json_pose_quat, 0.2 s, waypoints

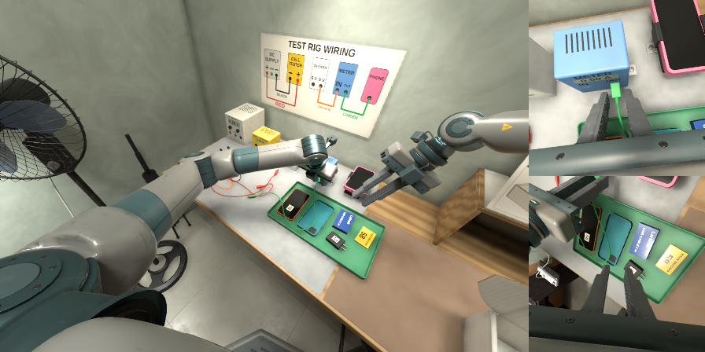R 570 -88 1018, -15 48 -87, -9 -88 -47, 25. L 722 40 899, 48 -14 -87, -28 -96 0, 27. Base. Head 23 44. Camera 133 31 1449, 66 28 -69, 39 -92 0
{"right": {"position": [0.570, -0.088, 1.018], "rotation": [0.245, -0.965, 0.027, 0.085], "gripper": 0.025}, "left": {"position": [0.722, 0.040, 0.899], "rotation": [0.037, 0.956, -0.138, 0.255], "gripper": 0.027}, "base": [0.000, 0.000, 0.000], "head": [0.398, 0.761]}

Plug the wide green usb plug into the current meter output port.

{"left": {"position": [0.723, 0.039, 0.899]}}
